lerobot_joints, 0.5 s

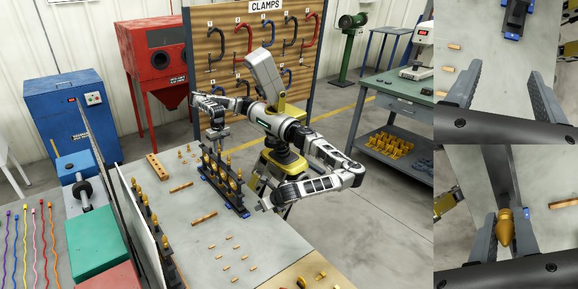R joints 106 22 -84 104 -72 98 -4, 367 -32 265, 0 1 -100, 100 -2 0, 19. L joints 91 82 -87 94 -52 87 -79, 393 347 205, -1 -61 -79, -100 2 0, 55. Torso joints 391. Base. Camera 955 956 1019, -43 -73 -53, -85 53 -4
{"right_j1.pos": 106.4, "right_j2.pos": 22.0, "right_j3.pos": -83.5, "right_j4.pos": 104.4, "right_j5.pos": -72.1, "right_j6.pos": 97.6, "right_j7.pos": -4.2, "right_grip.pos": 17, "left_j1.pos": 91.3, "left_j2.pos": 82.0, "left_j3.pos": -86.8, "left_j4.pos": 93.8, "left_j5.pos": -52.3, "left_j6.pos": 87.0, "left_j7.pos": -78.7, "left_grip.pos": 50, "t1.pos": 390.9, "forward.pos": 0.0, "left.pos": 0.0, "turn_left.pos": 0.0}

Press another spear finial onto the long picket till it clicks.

{"right_j1.pos": 108.0, "right_j2.pos": 21.8, "right_j3.pos": -83.8, "right_j4.pos": 103.6, "right_j5.pos": -70.5, "right_j6.pos": 98.0, "right_j7.pos": -4.8, "right_grip.pos": 0, "left_j1.pos": 91.3, "left_j2.pos": 82.1, "left_j3.pos": -86.8, "left_j4.pos": 93.9, "left_j5.pos": -52.3, "left_j6.pos": 87.0, "left_j7.pos": -78.7, "left_grip.pos": 50, "t1.pos": 391.9, "forward.pos": -0.1, "left.pos": 0.0, "turn_left.pos": 0.0}
